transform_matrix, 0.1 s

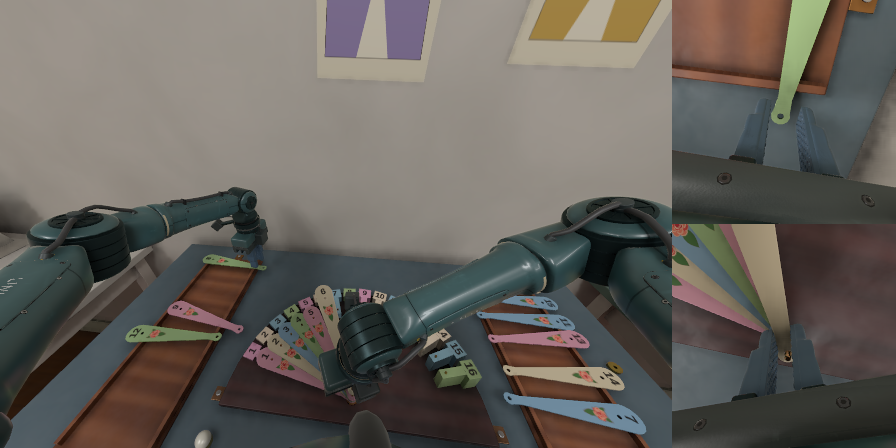R 301 5 70, 17 8 -98, 42 -91 0, 14. L 599 312 50, 0 0 -100, 99 -10 0, 25. Base. Camera 118 10 531, 82 10 -56, 11 -99 0
right matrix: 0.890 0.421 0.174 0.301 0.413 -0.907 0.080 0.005 0.192 0.001 -0.981 0.070; gripper: 0.014
left matrix: 0.103 0.995 -0.001 0.599 0.995 -0.103 0.000 0.312 0.000 -0.001 -1.000 0.050; gripper: 0.025
base: 0.000 0.000 0.000

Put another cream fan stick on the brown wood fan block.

right matrix: 0.897 0.421 0.134 0.301 0.417 -0.907 0.058 0.005 0.146 0.004 -0.989 0.063; gripper: 0.000
